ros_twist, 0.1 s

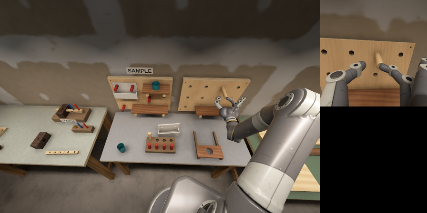R 758 72 405, 92 39 1, 39 -92 1, 36, tips 0 -33 176, 30 124 158, 0 26 172, -30 125 157. Base. Head 28 50. Camera 0 188 1046, 57 30 -76, 47 -88 0

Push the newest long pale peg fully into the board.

twist: {linear: {x: -0.012, y: -0.005, z: 0.002}, angular: {x: 0.00, y: 0.00, z: 0.00}}
gripper: {position: 0.050}
thumb: {thumb_x: 0.000, thumb_y: 0.000, thumb_z: 0.000}
index: {index_x: 0.000, index_y: 0.000, index_z: 0.000}
middle: {middle_x: 0.000, middle_y: 0.015, middle_z: 0.005}
ring: {ring_x: 0.000, ring_y: 0.000, ring_z: 0.000}
cmd_vel: {linear: {x: 0.000, y: 0.000}, angular: {z: 0.00}}
head: {pan: 0.00, tilt: 0.00}
